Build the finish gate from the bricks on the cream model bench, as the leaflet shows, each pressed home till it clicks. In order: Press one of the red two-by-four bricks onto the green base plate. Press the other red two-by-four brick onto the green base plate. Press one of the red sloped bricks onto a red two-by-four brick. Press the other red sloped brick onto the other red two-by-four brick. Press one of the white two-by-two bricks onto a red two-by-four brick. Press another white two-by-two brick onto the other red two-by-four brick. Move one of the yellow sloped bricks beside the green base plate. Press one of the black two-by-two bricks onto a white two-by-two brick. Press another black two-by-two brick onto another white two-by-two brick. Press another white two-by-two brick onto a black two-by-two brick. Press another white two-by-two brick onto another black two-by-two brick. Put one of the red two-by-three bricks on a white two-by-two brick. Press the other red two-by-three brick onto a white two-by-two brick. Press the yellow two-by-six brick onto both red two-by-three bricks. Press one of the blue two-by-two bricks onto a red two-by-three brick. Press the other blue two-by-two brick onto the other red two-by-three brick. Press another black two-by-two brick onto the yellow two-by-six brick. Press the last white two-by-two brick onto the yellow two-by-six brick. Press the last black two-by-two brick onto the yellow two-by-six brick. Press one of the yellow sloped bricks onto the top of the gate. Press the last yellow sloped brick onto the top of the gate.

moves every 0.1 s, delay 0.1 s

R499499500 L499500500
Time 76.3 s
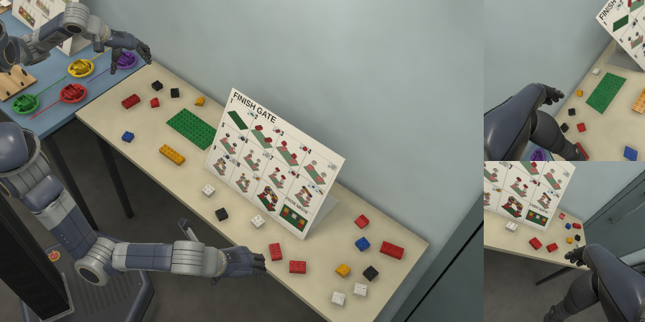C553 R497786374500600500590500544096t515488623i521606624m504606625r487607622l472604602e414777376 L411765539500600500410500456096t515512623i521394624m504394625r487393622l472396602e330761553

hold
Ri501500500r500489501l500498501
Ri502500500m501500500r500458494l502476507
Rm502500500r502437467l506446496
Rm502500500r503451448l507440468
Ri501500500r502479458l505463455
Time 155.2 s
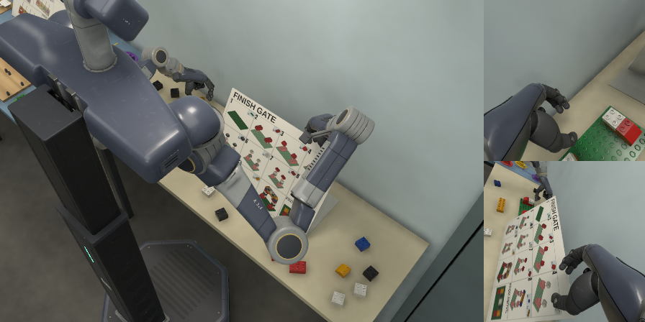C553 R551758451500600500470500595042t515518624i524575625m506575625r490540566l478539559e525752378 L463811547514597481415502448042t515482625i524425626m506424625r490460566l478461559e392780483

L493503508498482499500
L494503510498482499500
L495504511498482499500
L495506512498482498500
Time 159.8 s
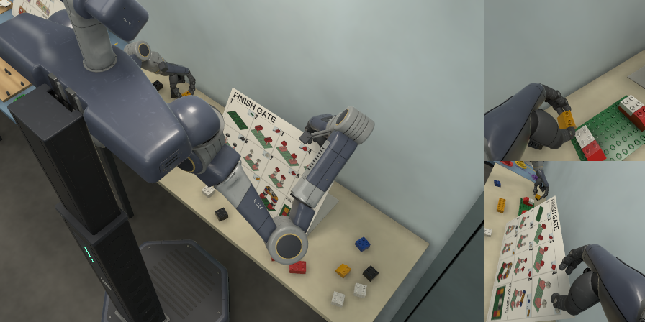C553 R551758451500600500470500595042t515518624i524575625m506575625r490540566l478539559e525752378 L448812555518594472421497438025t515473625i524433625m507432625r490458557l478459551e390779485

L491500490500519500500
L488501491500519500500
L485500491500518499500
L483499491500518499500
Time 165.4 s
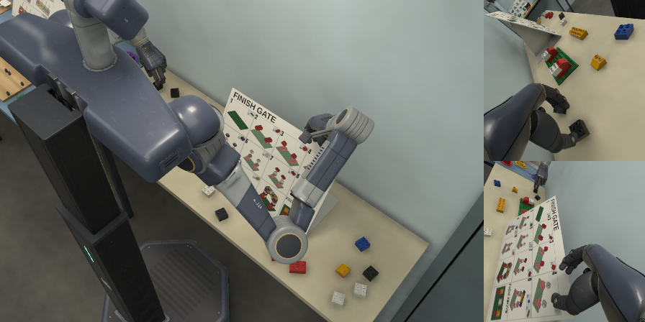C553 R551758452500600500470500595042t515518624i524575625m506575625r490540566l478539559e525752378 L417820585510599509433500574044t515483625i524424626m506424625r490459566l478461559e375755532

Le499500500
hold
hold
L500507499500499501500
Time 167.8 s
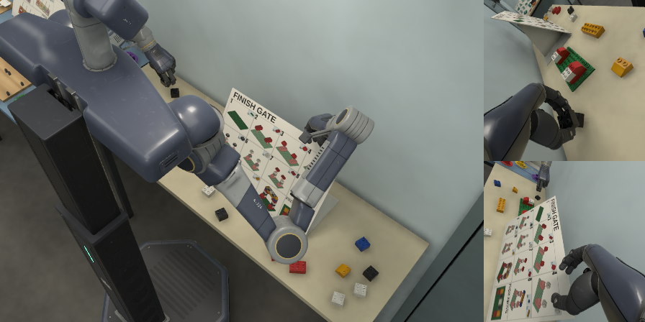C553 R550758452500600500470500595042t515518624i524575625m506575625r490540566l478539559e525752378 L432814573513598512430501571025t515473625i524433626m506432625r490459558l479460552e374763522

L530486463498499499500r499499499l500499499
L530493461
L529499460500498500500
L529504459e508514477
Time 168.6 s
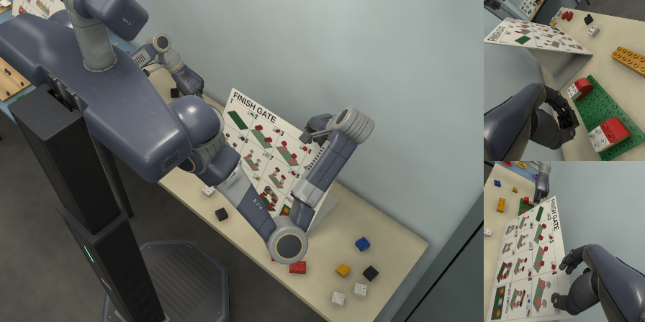C553 R551758451500600500470500595042t515518624i524575625m506575625r490540566l478539559e525752378 L460813539513598512427502569025t515473625i524433626m506432625r490458556l478458551e382775502

L523509469501498501500
L518507476501498501500
L512505483
L505503491500499500500
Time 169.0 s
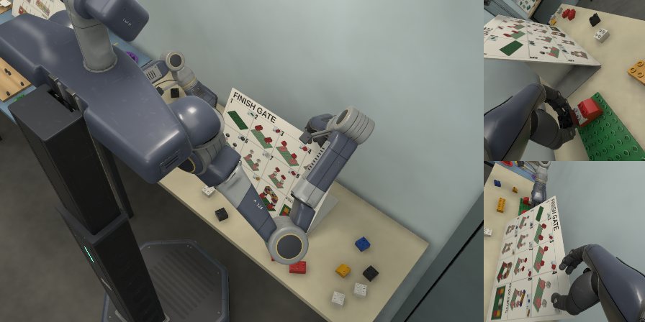C553 R551758451500600500470500595042t515518624i524575625m506575625r490540566l478539559e525752378 L470817527511599513425500566025t515473625i524433626m506432625r490458556l478458551e386777497

hold
hold
hold
Lt505466487r500499499
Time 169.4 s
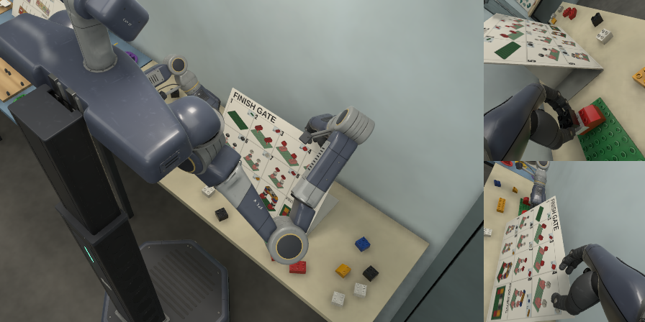C553 R551758451500600500470500595042t515518624i524575625m506575625r490540566l478539559e525752378 L471817526511599513425500566025t515473625i524433626m506432625r490458556l478458551e386778496

hold
hold
L498500500
hold
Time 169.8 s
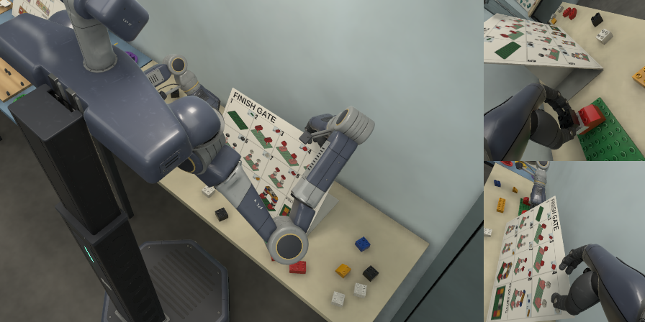C553 R551758451500600500470500595042t515518624i524575625m506575625r490540566l478539559e525752378 L471817526511599513425500566025t516473625i524433626m506433625r490457556l478458551e386778496

hold
hold
L499503499500499499500
L499506499500498499500
L500505500
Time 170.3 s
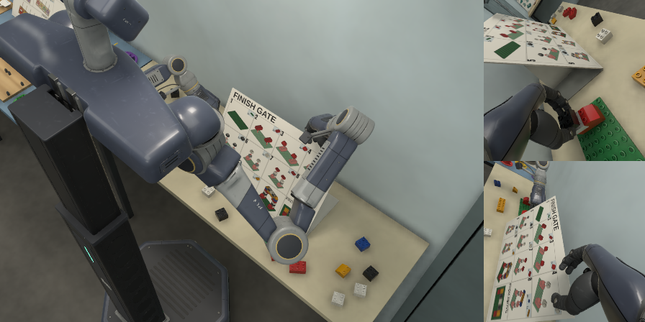C553 R551758451500600500470500595042t515518624i524575625m506575625r490540566l478539559e525752378 L470818526511599513424500565025t516473625i524433626m506433625r490457556l478458551e387778494

L501501502
L499501502
L496501500
L498501498
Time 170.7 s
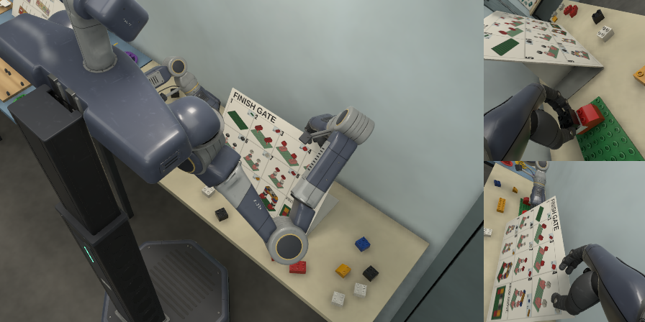C553 R551758451500600500470500595042t515518624i524575625m506575625r490540566l478539559e525752378 L471819526512598513424501565025t516473625i524433626m506433625r490457556l478458551e387778494

L501501498
L500501500
L498501503
hold
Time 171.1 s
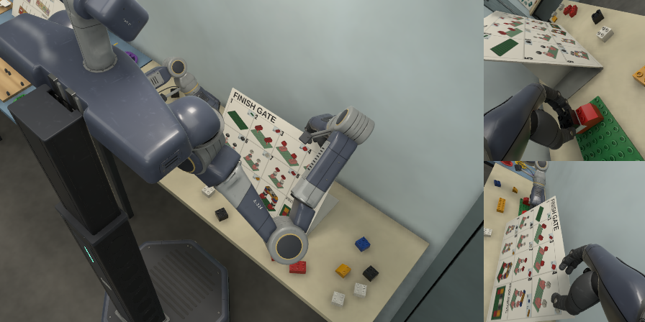C553 R551758451500600500470500595042t515518624i524575625m506575625r490540566l478539559e525752378 L471819526512599513424500565025t516473625i524433626m506433625r490457556l478458551e387778494

L499503500
L499506499
L499509499
L499509499
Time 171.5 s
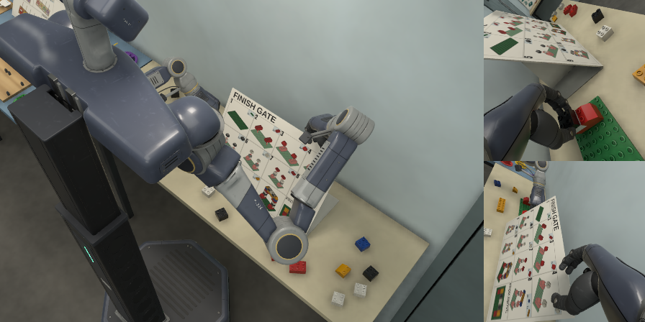C553 R550758451500600500470500595042t515518624i524575625m506575625r490540566l478539559e525752378 L471820526512598513424501564025t516473625i524433626m506433625r490457556l478458551e387778494

hold
hold
R505504492501506498500t500503500i500499500m500499500 L499509499
R511509483501512497500t500508499i500497500m500497500r500500498l501500499 L499511499t503473491i498514496m500511496
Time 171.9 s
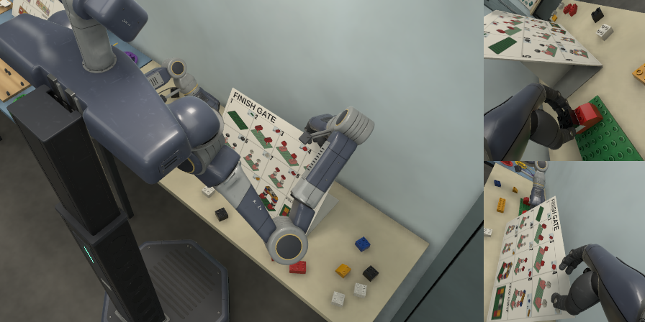C553 R551759451500600500471500596042t515518624i524575625m506575625r490540566l478539559e523753378 L471820526512598513423501564025t516474625i524434625m506433624r490457556l478458551e387778493

R516514475500515497500t500503500i500499500m500499500r500500499l501500500 L498507499t501491498i499505499m500504499
R521519470500515497500t500498500r500500501 L499502499t500501500i500499500m500499500
R525523467500515497500i500501500r500500501l500500501e474511489 L499500500t500502500i500498500m500498500
R526524466500516497500e476510491 L499498500t501502500i500496500m500496500
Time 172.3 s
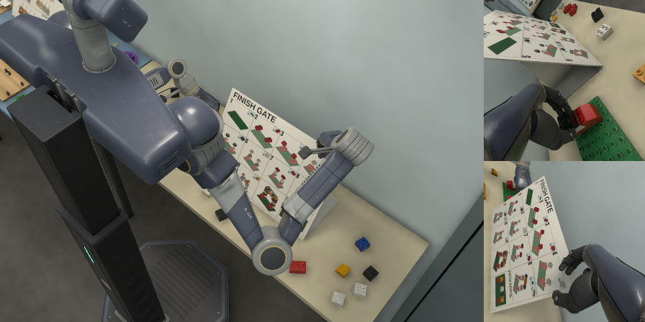C553 R558765441504600501490500599037t515522624i524573625m506574625r490540566l479539559e516757374 L471820526512598513423500564028t515476625i524433625m506433624r490457556l478458551e387778494

R525525466500517497500e478511496 L498494500t500503500i500496500m500496500
R526527468499517496500e480510500 L498490499t500507500i500493500m500493501r500502504l501502502
R526529470499517496500e483513508 L499484500t500505500i500495500m500496501r500501504l501503503
R526530472499517497500e486518520 L499480500r500502507l500502505
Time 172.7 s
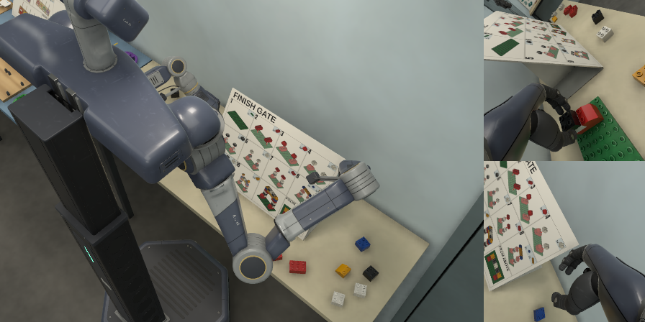C553 R572778425509600499519500598040t515519624i524574625m506574625r490540566l479539560e504764373 L471817526511598513424500565040t515481625i524426625m506426625r490459558l479460552e387778495

R525532473499516497500e489520527 L498476501498498500500t500500499
R522534472499515498500e490515523 L496473503496495500500t500499500r500500503l500500502
R519535471499515498500 L491466506495494500500r500500502l501500502
R519535470499515497500e492507511 L484459510495494500500r500500502
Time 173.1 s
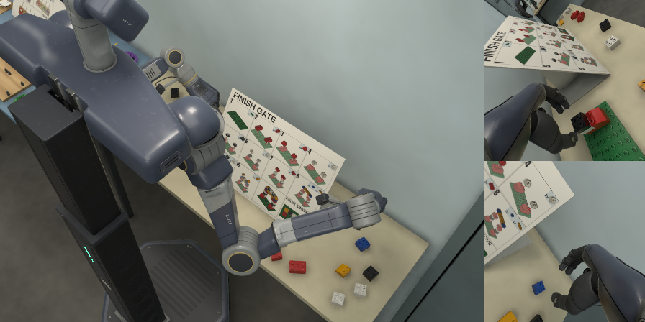C553 R584793412511599495542500591040t515519624i524574625m506574625r490540566l479539560e499770382 L470806527511599510421503561042t515482624i524425625m506425625r490459564l478461557e385776499

R518536471499514497500e495507513 L478459515495494500500r500500502l501500502
R516537473498514498500 L473461520496494500500
R513535478498514498500 L470464523497493501500l500500501
R510532482499513498500 L470466524497491502500e486489521
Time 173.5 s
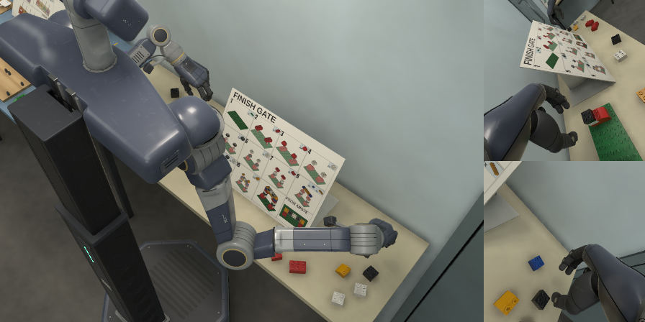C553 R591810399511599491561500579040t515519624i524574625m506574625r490540566l479539560e497773386 L460788534510599505415506553042t515482625i524425625m506425625r490459566l479461559e381773507

R506526488499511498500 L470467525498489503500e485486522
R503519494499508498500 L469467527498488504500
R501510498499505498500 L470467528498489503500e482479526
L471468528499490503500e472471529
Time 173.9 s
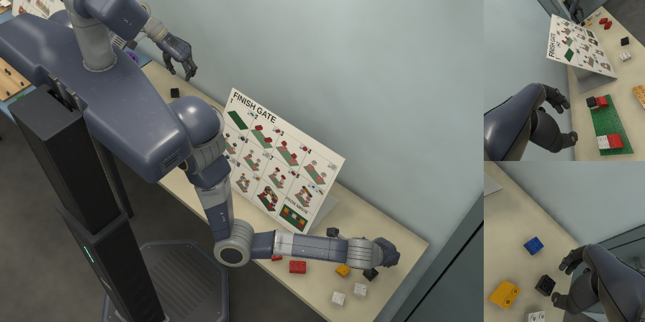C553 R594820395512599488571500570040t515519624i524574625m506574625r490540566l479539560e496773388 L448775544506600503408504539042t515482625i524425625m506425625r490459566l479461559e376768514

L473471526499491503500e471469525
L477474522498492502500e475471520
L482479517499494502500e480475514
L487485512499495502500e487482509
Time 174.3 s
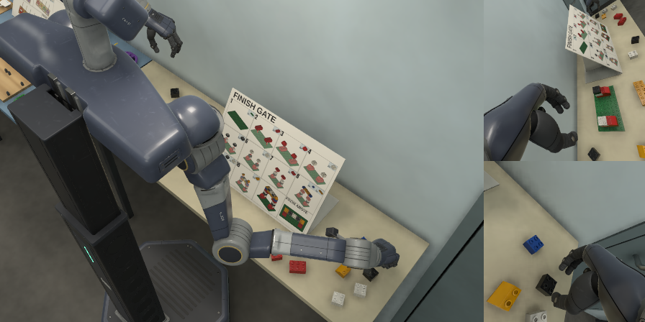C553 R594821395513598488573499569040t515519624i524574625m506574625r490540566l479539560e495774388 L436762556502600501403501526042t515482625i524425625m506425625r490459566l479461559e365756525

L493493507
L497498502
hold
hold
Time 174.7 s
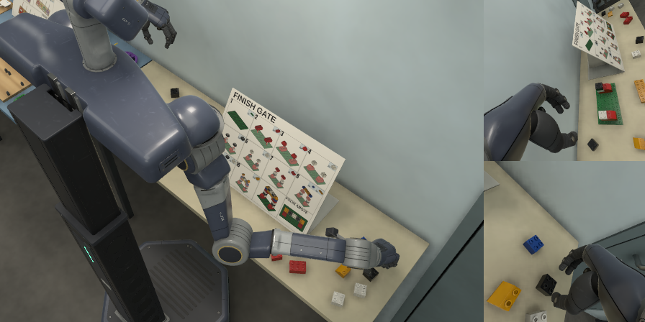C553 R594821395513598488573499569040t515519624i524574625m506574625r490540566l479539560e495774388 L433758559500600500402500522042t515482625i524425625m506425625r490459566l479461559e361751527

R497501499500503501500t500499500i500502500m500502500
R495503498500506501500
R496506499
R498510500
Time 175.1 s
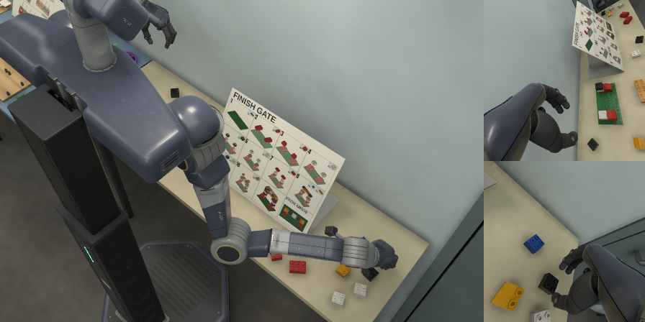C553 R593823394511599487576500565043t515518624i524576625m506576625r490540566l479539560e493775390 L433758559500600500402500522042t515482625i524425625m506425625r490459566l479461559e361751527

R500516500
R500519499t500504500i500496500m500496500
R500515499t500505500i500495500
R499510499m500496500
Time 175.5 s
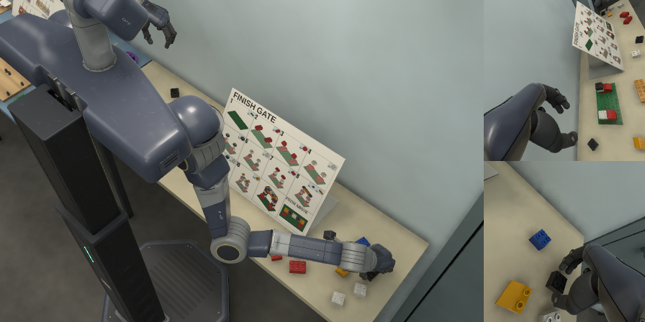C553 R593830394511599487576500565037t515521624i524573625m506573625r490540566l479539560e494775390 L433758559500600500402500522042t515482625i524425625m506425625r490459566l479461559e361751527

R499505499t500503500i500496500m500496500
R499502500t500503500i500496500m500496500
Rt500503500i500496500m500496500
Rt500500501i500496500m500496500
